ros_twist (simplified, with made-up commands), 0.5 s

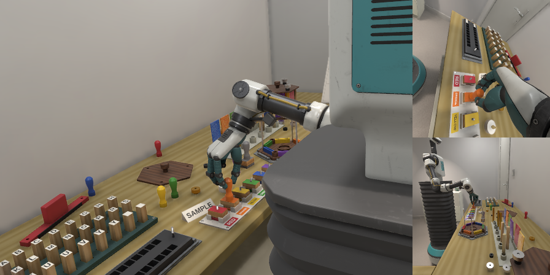R 462 -287 84, 0 0 -100, 49 87 0, 15, tips 13 31 124, 24 60 126, 6 61 125, -10 40 64, -21 39 58. Base. Camera -100 548 546, 56 -76 -32, -82 -56 -10

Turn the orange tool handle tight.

twist: {linear: {x: 0.001, y: 0.001, z: -0.004}, angular: {x: 0.00, y: -0.01, z: -1.36}}
gripper: {position: 0.000}
thumb: {thumb_x: 0.002, thumb_y: 0.004, thumb_z: -0.001}
index: {index_x: 0.000, index_y: -0.005, index_z: -0.001}
middle: {middle_x: 0.000, middle_y: -0.003, middle_z: -0.002}
ring: {ring_x: 0.000, ring_y: 0.000, ring_z: -0.008}
little: {little_x: 0.001, little_y: 0.001, little_z: -0.005}
cmd_vel: {linear: {x: 0.000, y: 0.000}, angular: {z: 0.000}}
